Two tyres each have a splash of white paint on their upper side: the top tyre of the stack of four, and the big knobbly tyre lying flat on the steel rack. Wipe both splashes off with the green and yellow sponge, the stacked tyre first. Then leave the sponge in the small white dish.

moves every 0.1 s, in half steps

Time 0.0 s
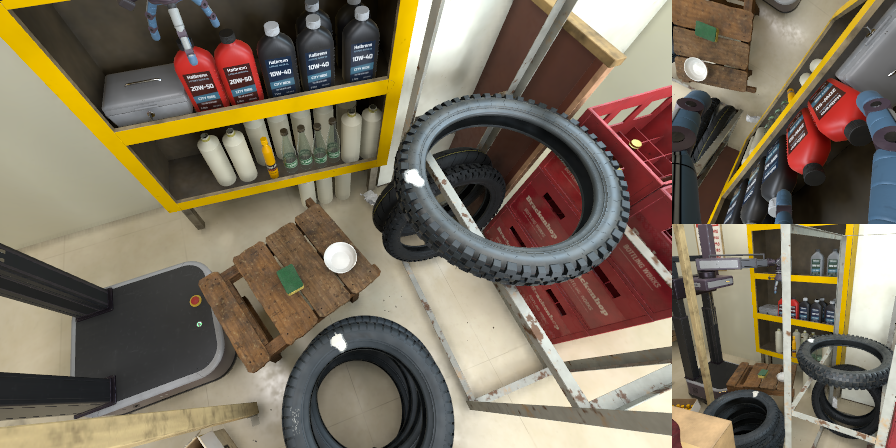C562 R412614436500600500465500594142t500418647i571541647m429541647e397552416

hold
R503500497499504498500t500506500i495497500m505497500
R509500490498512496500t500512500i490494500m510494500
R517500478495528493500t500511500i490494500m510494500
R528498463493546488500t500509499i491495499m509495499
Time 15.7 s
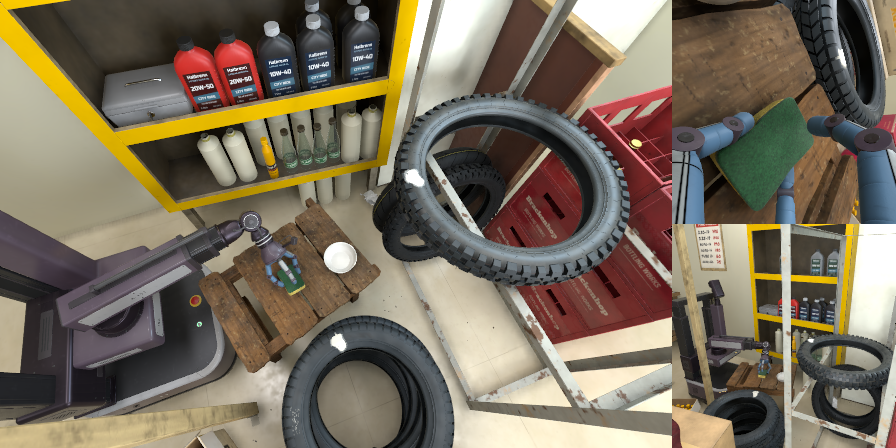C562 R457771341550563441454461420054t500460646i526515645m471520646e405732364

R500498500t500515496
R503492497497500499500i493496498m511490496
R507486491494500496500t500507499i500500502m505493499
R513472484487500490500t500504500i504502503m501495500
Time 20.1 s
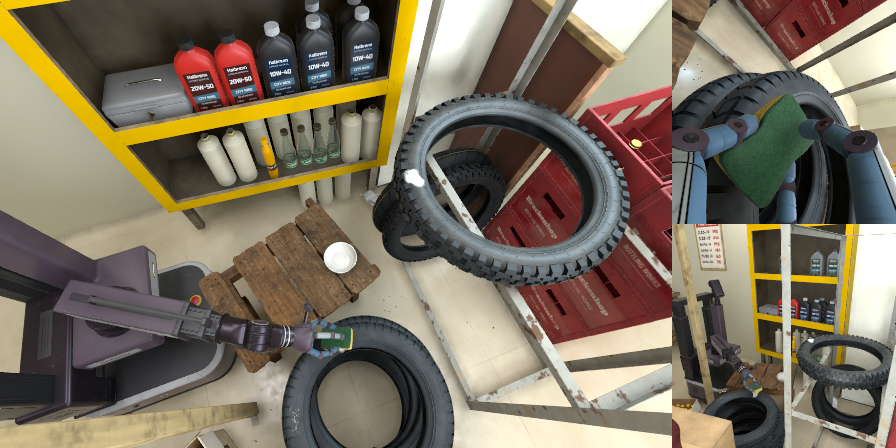C562 R497762290586551505528461412046t500464647i522512647m475518648e420731292

R498524496503500514500
R497516497499500509500
R500510500500500506500
R506506504
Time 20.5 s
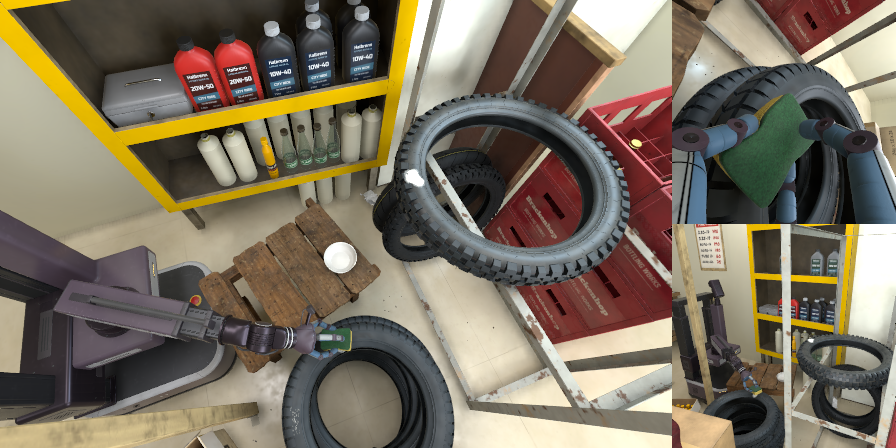C562 R497766290583556506530464412046t500464647i522512647m475518648e421731291

R511506506
R513504505499500503500
R510506502499500503500
R500504500500500504500
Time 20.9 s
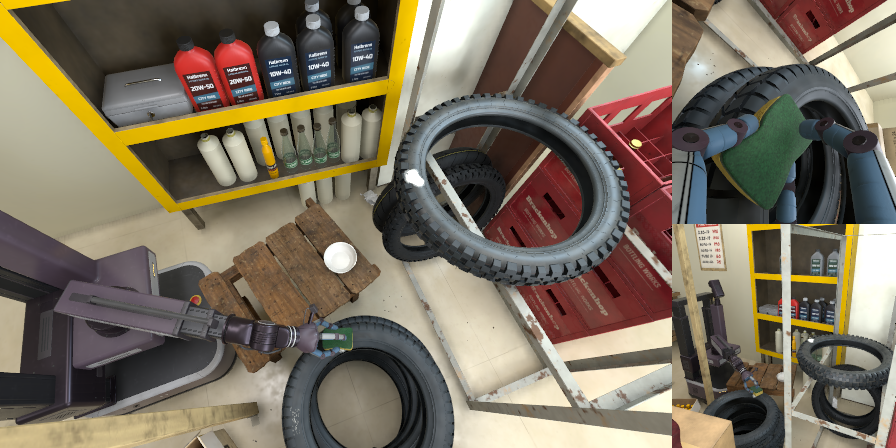C562 R498767291582557506531465412046t500464647i522512647m475518648e424731292

R492504497
R489506494
R491506495501498502500
R498504496501496502500
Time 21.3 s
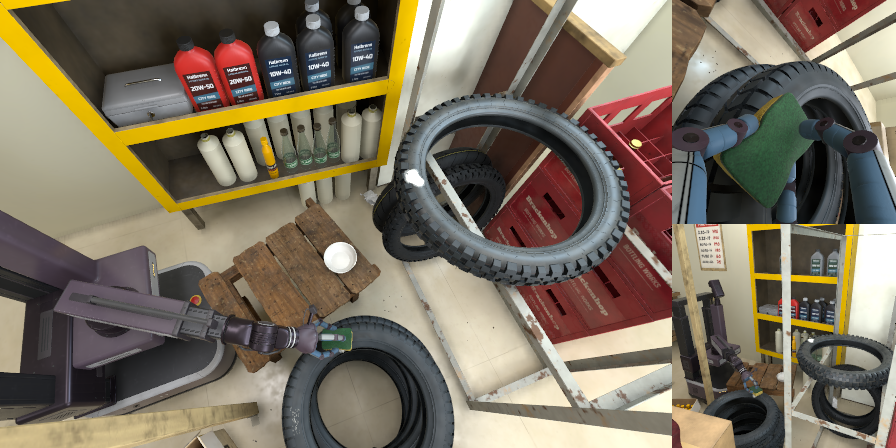C562 R497767290581558506531465412046t500464647i522512647m475519648e423731291

R506502500502492504500
R512500497505484502500
R516496491509472501500
R513494484514464498500
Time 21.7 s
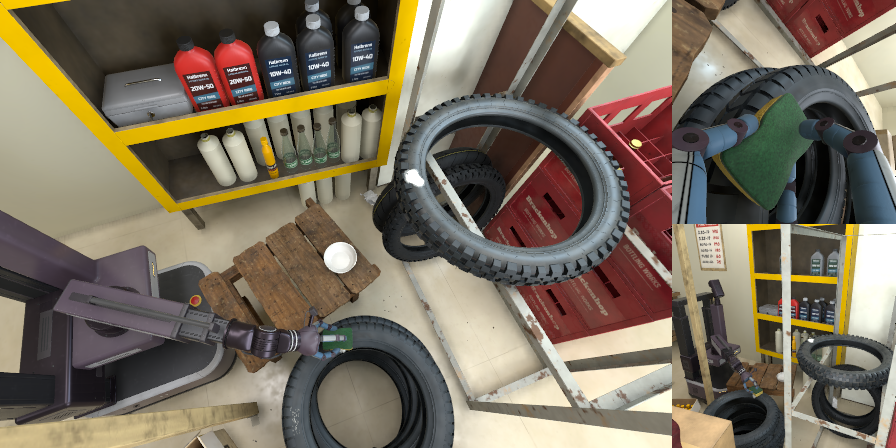C562 R498768290579560513539468414046t500464647i522512647m475518648e425731287

R512492478519460499500
R512494471526466505500
R516498465533474512500
R519504462535486522500
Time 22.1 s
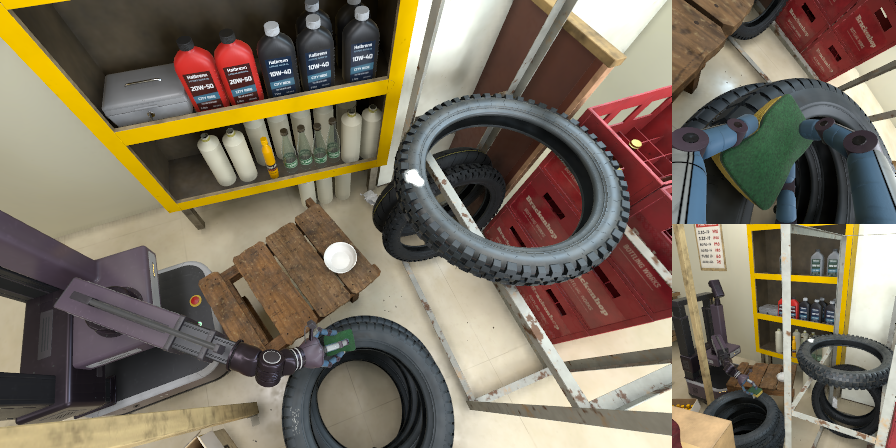C562 R500767286574558536555479419046t500464647i522512647m475518648e431731272

R519510462536496529500
R518514465533506532500
R517516469529512533500
R517516478523514529500
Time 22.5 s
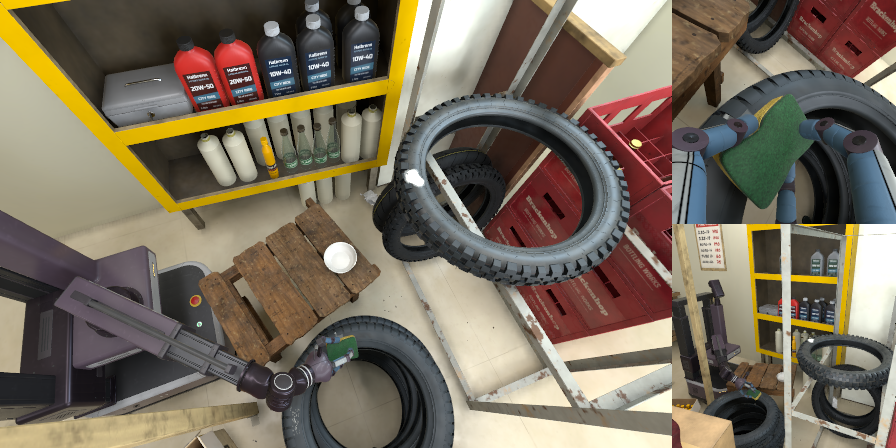C562 R503768281565560546557501418046t500464647i522512647m475518648e440731261

R516514487516510524500
R508512494507504517500
R502510499502500510500
R492510501499498509500
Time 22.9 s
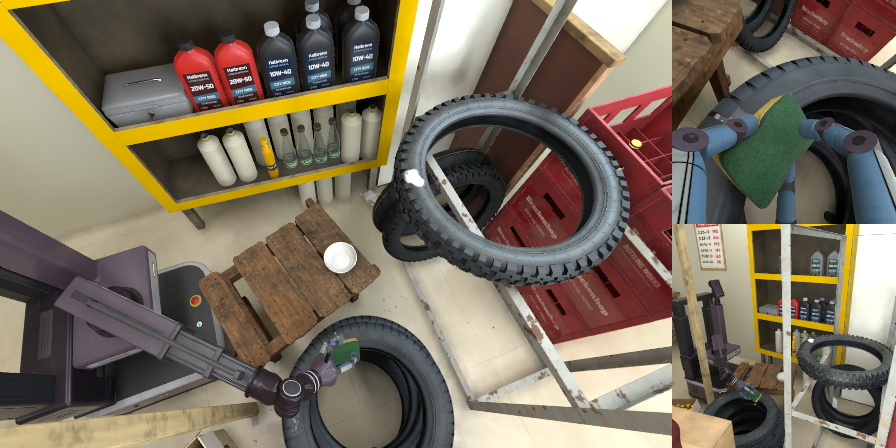C562 R505771279559564549552516416046t500464647i522512647m475518648e445731259

R487508499
R481508495498504505500
R480506493497512503500
R498504501496516502500
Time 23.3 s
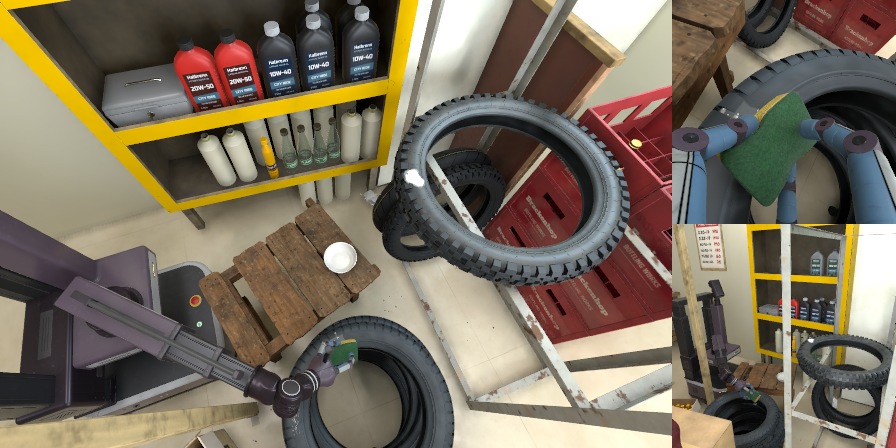C562 R503772279558566548551517416046t500464647i522512647m475519648e444731259

R517502510496516500500
R524500516495510498500
R515498515493502494500t500503500
R490494506491494489500
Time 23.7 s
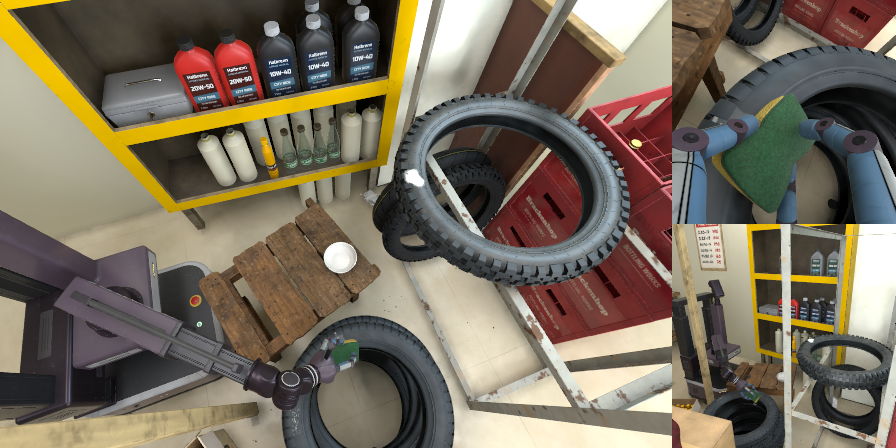C562 R504773280561567542544516412045t500464646i522512647m475519648e444731263

R468492500488488486500
R470490506486486482500
R485490517484484483500
R510490530484486483500
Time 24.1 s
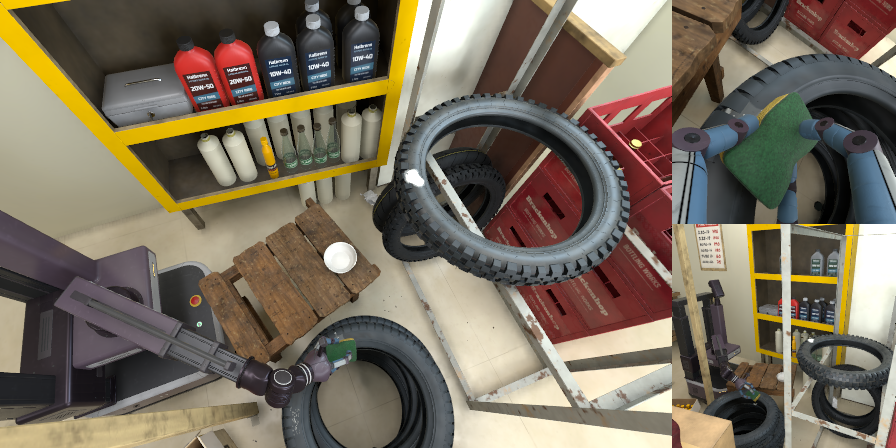C562 R501771281564564542551505414046t500464647i522512647m476520648e438731264

R523490536484486483500
R508492529484488483500
R486492519482488483500
R463492509482490483500
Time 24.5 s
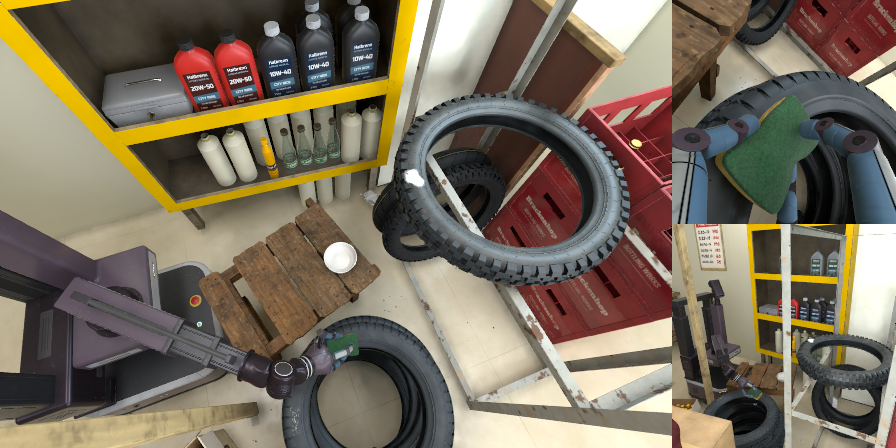C562 R503770285567562540557492418046t500465647i522512647m475520648e438731269

R455492506481490484500
R472494516479496485500
R497494529476502484500
R520496544472508484500
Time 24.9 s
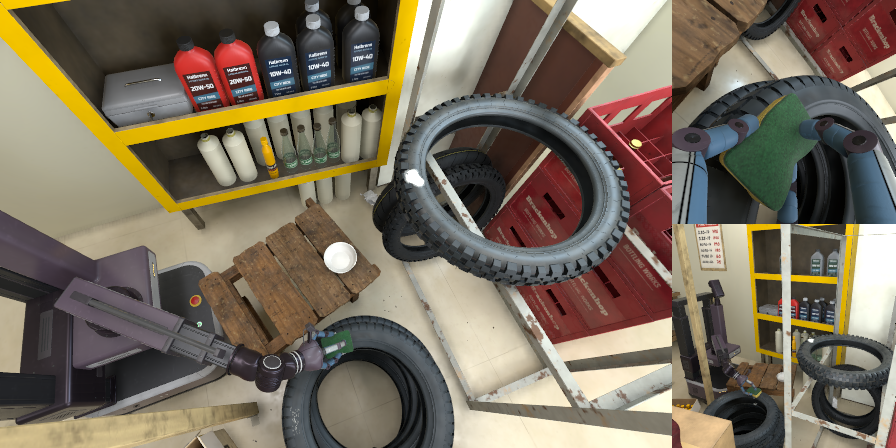C562 R498769287571561536558478422046t500464647i522512647m475520648e431731273

R524496548468510485500
R505496539463510485500
R478496526462510486500
R457496511461508488500
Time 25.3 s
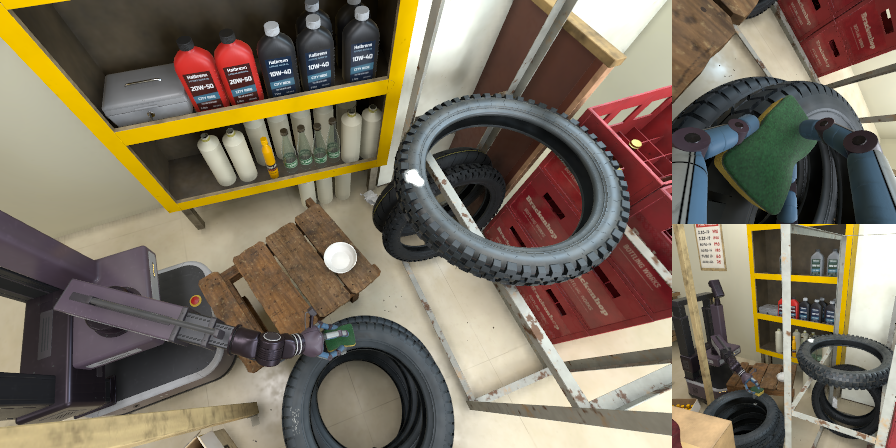C562 R499768293577560520551459425046t500464647i522512647m475520648e427731286

R452496505464508491500
R475498508472508496500
R504498516484508498500
R529496523494506496500
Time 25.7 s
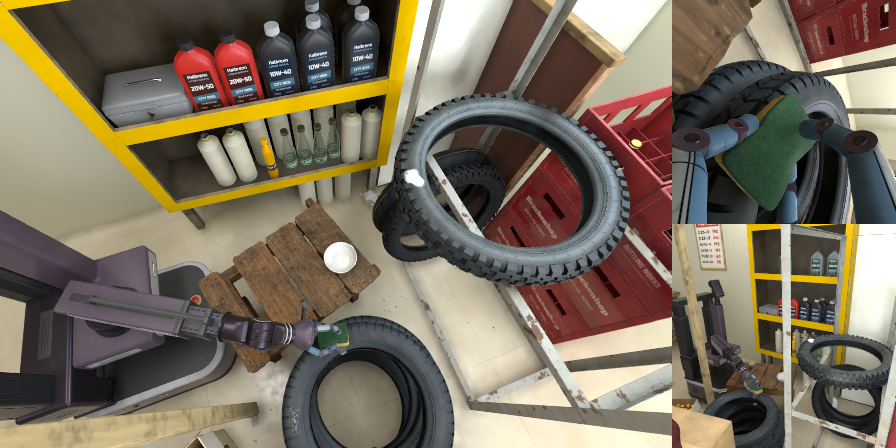C562 R495768294580559506546445431046t500464647i522512647m475519648e421731294

R537488526501504493500
R519474520509500485500
R496462512518498480500
R480450504526494474500
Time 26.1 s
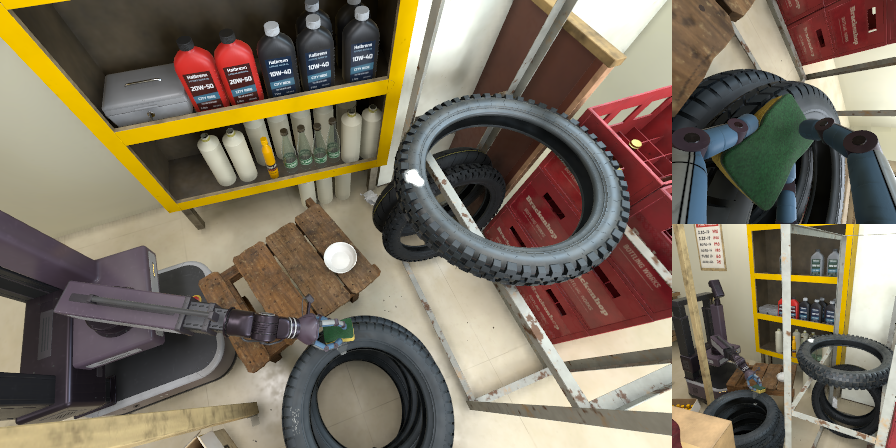C562 R498765297584554507542444429046t500463647i522512647m475519648e422731296

R480444504530490473500
R503446523527482476500
R526452548521476478500
R540462559513474484500
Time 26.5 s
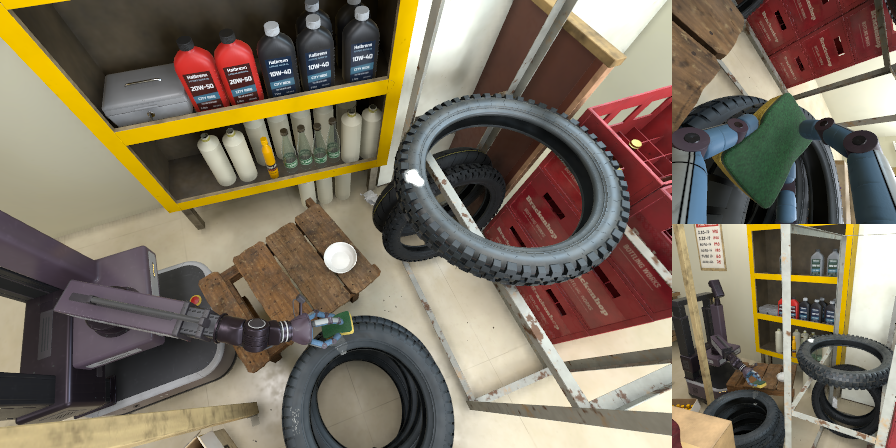C562 R498756300589540521541450424046t500463647i522512647m474519648e418731292

R539472558508478488500
R525484539
R513492521
hold
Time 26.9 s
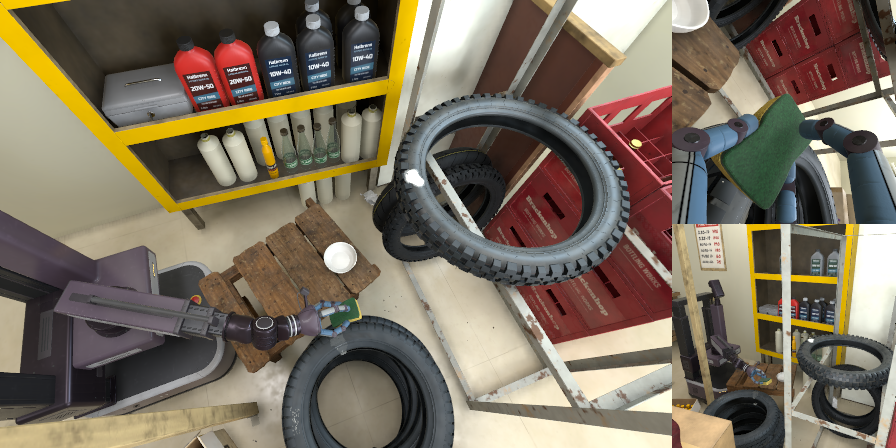C562 R503753308589534531545450426046t500463647i522512647m474519648e424731293

R501498502500498500500
hold
hold
hold
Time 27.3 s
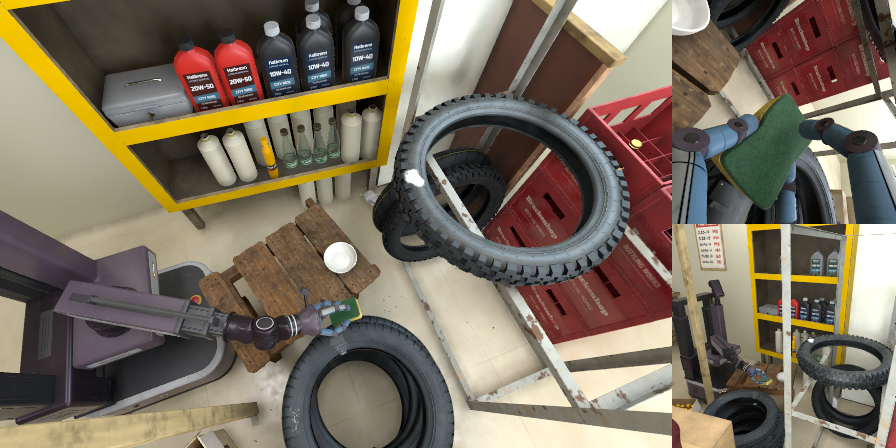C562 R503752308588534532546450427046t500463647i522512647m474519648e424731293

R506500510500496500500
R515500526500490500500
R528502558501478502500
R540504585501468502500
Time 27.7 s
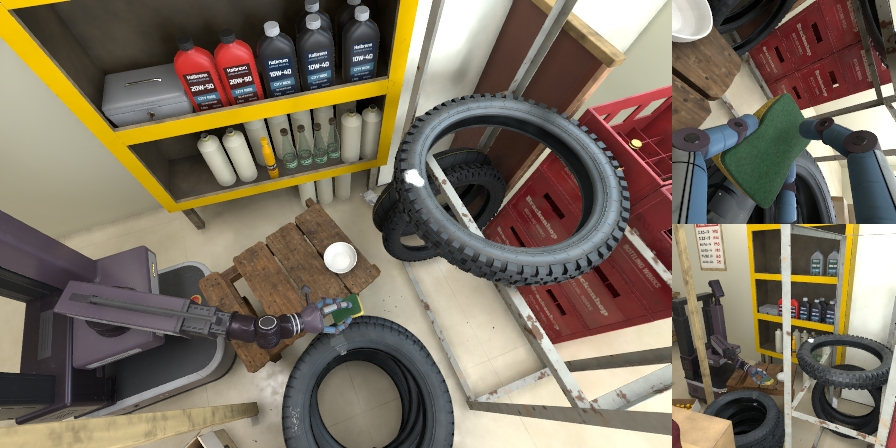C562 R504752311588534534548450428046t500463647i522512647m474519648e426731294

R548506610500458504500
R551506624500454504500
R548506632500450504500
R542504634500448504500
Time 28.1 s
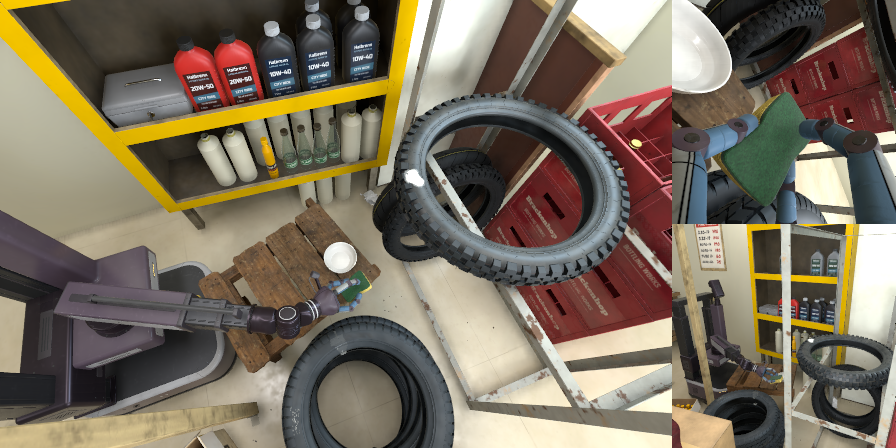C562 R511753329577536553564451440046t500463647i522512647m474519648e441731299

R536504634499448503500
R529504633499448503500
R524504633499448503500
R518504629500448504500
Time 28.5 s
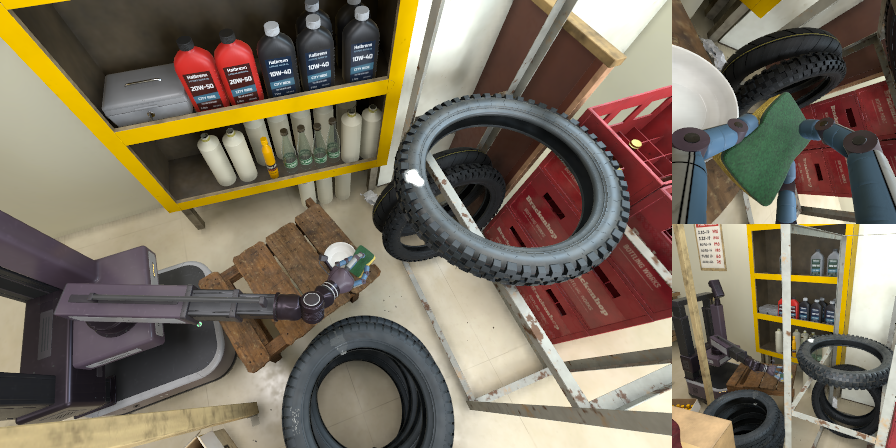C562 R517754351559537572579452461046t500463647i522512647m474519648e458731308

R515504619500450504500
R510504608499454503500
R506504584499464503500
R503502559498474501500
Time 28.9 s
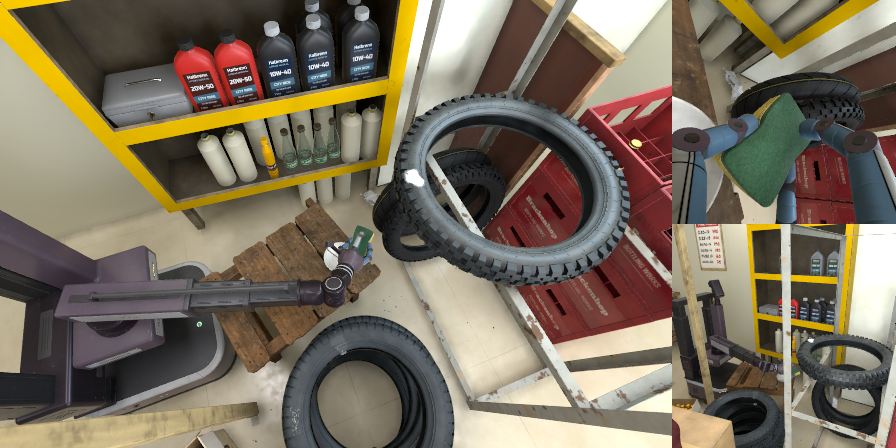C562 R518755372534539586587453486046t500463647i522512647m474519648e472731318

R500502532
R500500515500492500500
hold
hold
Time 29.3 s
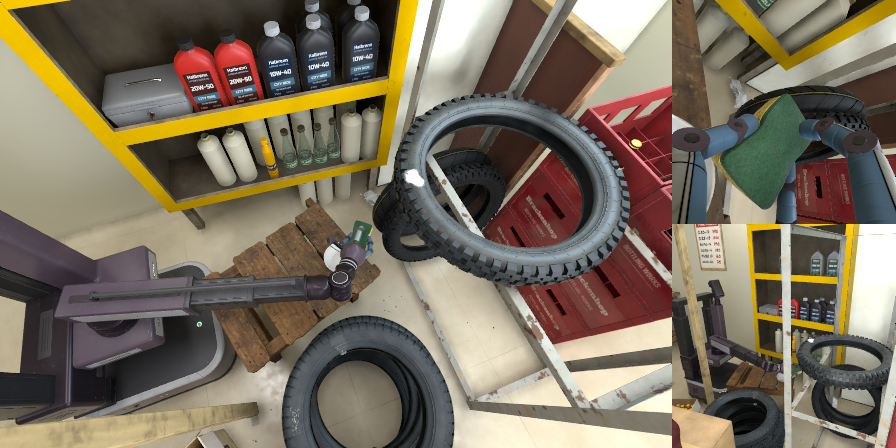C562 R518756376528539588588454492046t500463647i522512647m474519648e476731321

hold
hold
R500496500
R500490500e498490501
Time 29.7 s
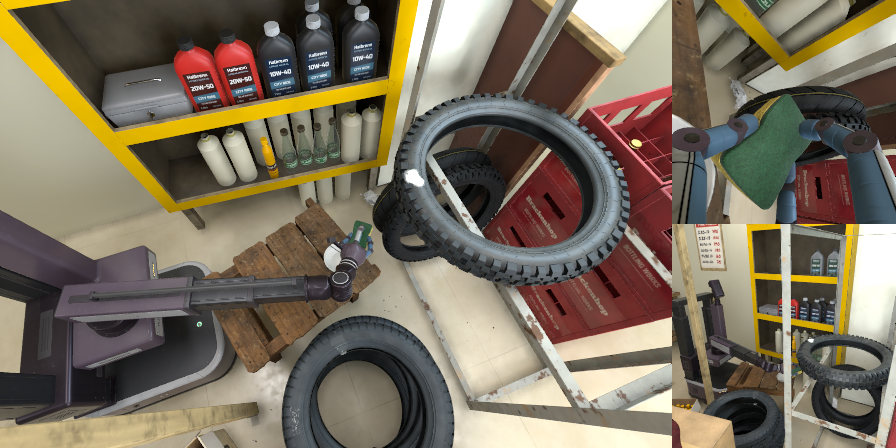C562 R518755376528539588588454492046t500463647i522512647m474519648e476731321

R500482500e498482501
R500474500e498472501
R500464500e498464501
R500456500e498454501
